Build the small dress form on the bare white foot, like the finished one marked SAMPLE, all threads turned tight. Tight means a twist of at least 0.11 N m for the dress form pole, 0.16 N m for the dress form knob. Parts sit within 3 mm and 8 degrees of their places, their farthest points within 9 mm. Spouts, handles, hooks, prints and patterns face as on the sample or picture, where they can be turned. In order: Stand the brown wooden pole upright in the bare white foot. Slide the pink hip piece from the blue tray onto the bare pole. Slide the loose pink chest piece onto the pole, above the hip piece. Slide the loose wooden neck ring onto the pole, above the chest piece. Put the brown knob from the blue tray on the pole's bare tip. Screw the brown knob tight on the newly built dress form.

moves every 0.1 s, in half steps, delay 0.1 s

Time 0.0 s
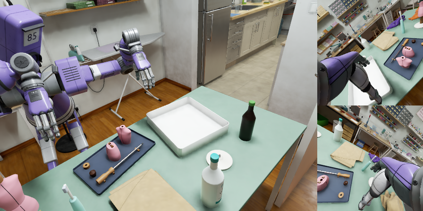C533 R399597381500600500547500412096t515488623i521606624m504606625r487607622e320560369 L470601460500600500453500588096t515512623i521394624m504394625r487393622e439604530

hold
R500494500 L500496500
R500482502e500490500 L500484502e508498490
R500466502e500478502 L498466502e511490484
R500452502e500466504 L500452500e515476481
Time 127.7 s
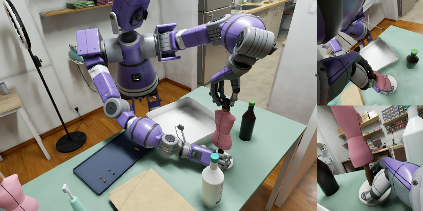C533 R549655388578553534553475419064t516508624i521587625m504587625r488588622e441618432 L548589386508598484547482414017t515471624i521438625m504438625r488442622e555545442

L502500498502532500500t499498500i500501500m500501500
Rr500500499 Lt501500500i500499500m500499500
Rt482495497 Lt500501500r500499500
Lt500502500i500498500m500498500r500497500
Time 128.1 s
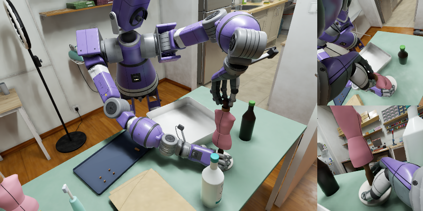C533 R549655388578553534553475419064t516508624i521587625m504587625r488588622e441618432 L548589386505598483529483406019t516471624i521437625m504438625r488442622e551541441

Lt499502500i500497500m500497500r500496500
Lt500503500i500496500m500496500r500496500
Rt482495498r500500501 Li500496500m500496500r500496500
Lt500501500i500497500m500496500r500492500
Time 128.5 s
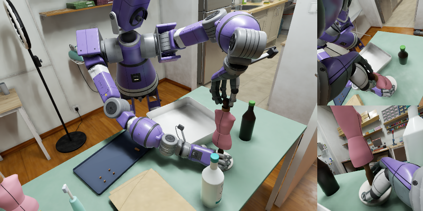C533 R549655388578553535553475419064t516508624i521587625m504587625r488588621e441618432 L548589386505598483529483406025t516474624i521434625m504434625r487438622e551540441

Rt482496498 Lt499501500r500492500
Li500499500
L502502498500486500500r500498500
L500502498500464500500
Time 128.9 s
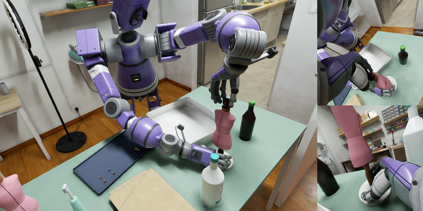C533 R549655388578553534553475419063t516509624i521587625m504587625r488588622e441618432 L548589386505598483530483406029t515475624i521431625m504431625r487430622e551540441

Rt481495497 L500502498500434500500
Rr499499499 L498502498500406500500
L500502498500390500500
L500502498500384502500
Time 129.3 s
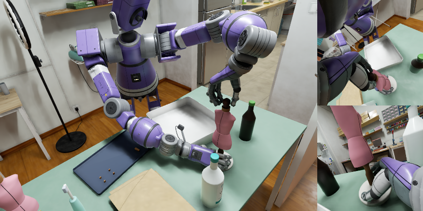C533 R549655388578553534553475419064t516508624i521587625m504587625r488588622e441618432 L548589386512598487566482427030t515476624i521431625m504431625r487430622e555542443

L500500496500380502500e560512558
L500500494500382502500
L500500494500382500500e555516568
Rr500499501 L500500494500382500500
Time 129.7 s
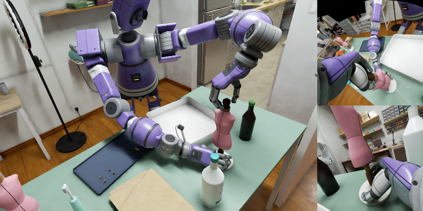C533 R549655388578553535553475419064t516508624i521587625m504587625r487588621e441618432 L548589386518598502598482509030t515476624i521431625m504431625r487430622e566544454

L500500494498380500500e542512564
Rt482496498 L502502496498382500500e534516555
L502502496498382502500e526518543
Rr500499500 L504502494500382502500e517514529
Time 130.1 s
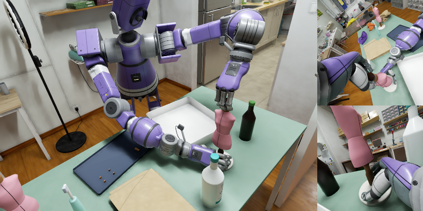C533 R549655388578553534553475419064t516508624i521587625m504587625r487587622e441618432 L548589386511598514558482579030t515476624i521431625m504431625r487430622e574546466

L504502494500382502500
L504502496500380500500e498498496
L504500496500382500500
L506502496500382500500
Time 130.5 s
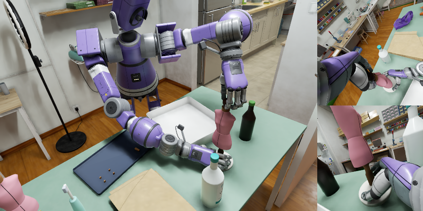C533 R549655388578553534553475419064t516508624i521587625m504587625r488587622e441617432 L547589386497598517481482597030t515476624i521431625m504431625r487430622e576547470

L506502496500380500500
L504502498500380500500
L504502500500380500500
Rt481495497 L504502502500380500500e452470446
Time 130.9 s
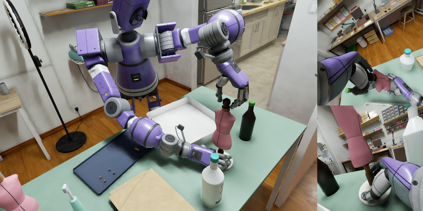C533 R549655388578553534553475419064t516508624i521587625m504587625r488587622e441617432 L548589386485598509415482550030t515476624i521431625m504431625r487430622e571544462

L504502502502380500500
L504500502502380500500e448480446
L502502502502382500500
L500502502502388498500e454488458
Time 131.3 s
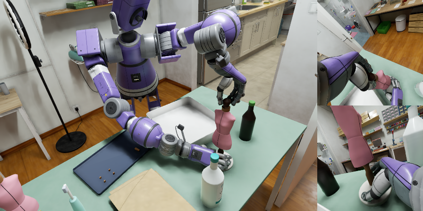C533 R549655388578553534553475419064t516508624i521587625m504587625r488587622e441618432 L548589386483598495406482471030t515476624i521431625m504431625r487430622e562540451

L500502502502404500500
L500500500500432500500e473490479
L502504498500464500500
L502500498500486498500
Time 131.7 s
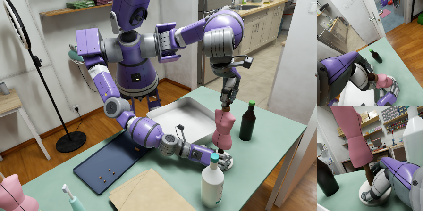C533 R549655388578553534553475419064t516508624i521587625m504587625r488587622e441617432 L548589386488598487437483425030t515476624i521431625m504431625r487430622e554538445

hold
hold
Lt500499500i500501500m500501500r500502500
Lt500494500i500507500m500507500r500508500
Rt482496497 Li500506500m500505500r500506500
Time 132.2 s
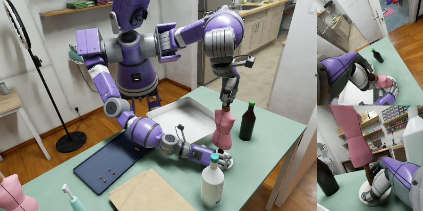C533 R549655388578553534553475419064t516508624i521587625m504587625r488587622e441618432 L548589386490599486441483421029t515475624i521432625m504431625r487431622e553538444

Li500502499m500501499r500505500
Lt501494498i500501499m500499499r500502500
Rr500499499
Rt482497498 L502502498500502500500t501493499i500503500m500502500r500503500
Rt482498498 L502502498500514500500
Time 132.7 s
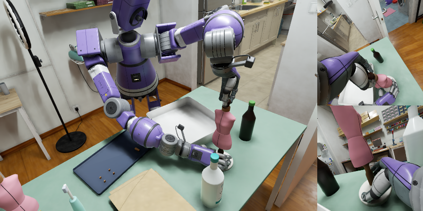C533 R549655388578553534553475419064t516508623i521587625m504587625r488587621e441618432 L548589386490599486441483421021t515471624i521436625m504434624r487437622e553538444

L504502498500532500500
Rr499500501 L504502496500562502500t500494499i499504499m500502500
L504502496500590502500r500501500e529490533
L502502496500608500500
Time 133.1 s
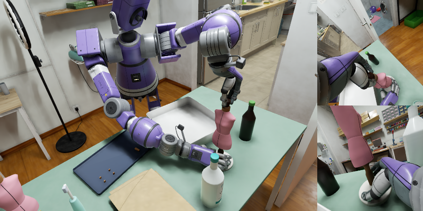C533 R549655388578553535553475419063t516509624i521587625m504587625r488587621e441617432 L548589386487598489425483437019t516470624i521436625m504436625r487440622e555537446

Rt481497498 L502502494500616500500
L502502494500620500500t498494498e548506556
Rr500499500 L500502496500620500500e550522554
L498502496500620500500
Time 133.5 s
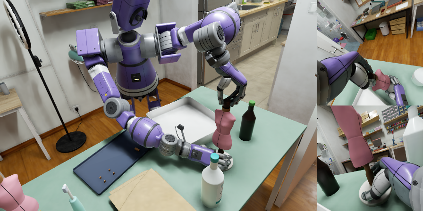C533 R549655388578553534553475419063t516509624i521587625m504587625r487588622e441618432 L548589386483598504403482519018t516470624i521437625m504437625r487441622e563537455

L500502496500618500500e550550548
Rt481496497 L500502496500620502500
L500502498498618502500
Rt481495497 L498502498498618502500
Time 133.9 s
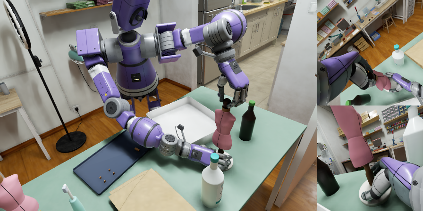C533 R549655388578553534553475419063t516509624i521587625m504587625r487587622e441617432 L547589386490598515441482579018t515470624i521437625m504436625r487441622e573545465

L500502498498620500500
L500502498500620500500e506516504
L500502498500620502500
L500500498500618502500
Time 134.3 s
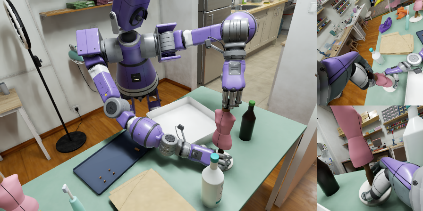C533 R549655388578553534553475419063t516509624i521587625m504587625r487587622e441618432 L547589386506598517529482594018t515470624i521437625m504436625r487441622e576551469

Rt482495497 L500502500500618502500
L500502500500620502500e474506449
Rt482495498 L500502500500622502500
Rt482495498 L500500500500622502500e455490432
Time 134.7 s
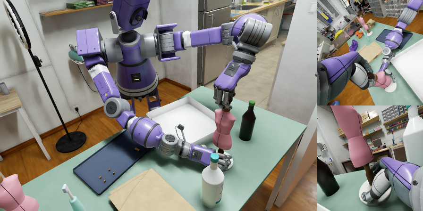C533 R549655388578553534553475419064t516508624i521587625m504587625r487587622e441617432 L548589387516598508589482542018t515470624i521437625m504436625r487441622e573553462

L500500500500620500500
Rt482496497 L502500500500620500500
L502502500502618500500e442492436
Rt482495497 L500502500502616500500e444470452
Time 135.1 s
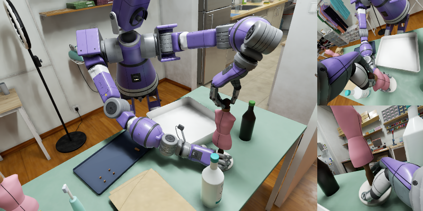C533 R549655388578553534553475419064t516508624i521587625m504587625r488587622e441618432 L548589387516598493591482463018t515470624i521437625m504436625r487441622e564552449

L500500498502608500500e445448470
Rt482496498 L502500498500588500500t498495499e457444484
Rt482497498 L502500498500568500500e466456489
L502500498502542500500t499497500i500501500
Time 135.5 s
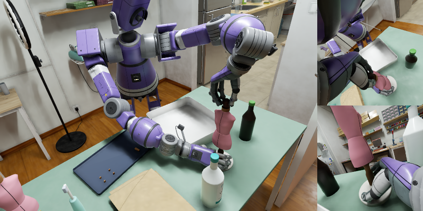C533 R549655388578553534553475419064t516508624i521587625m504587625r488587621e441618432 L548589386509598485551482416018t515470624i521437625m504437625r487441622e554544442

L500500498502520500500t501500500i500499500m500501500
Lt501501500m500499500r500499500
Lt500501500i500498500m500498500r500498500
Lt499502500i500498500m500497500r500497500
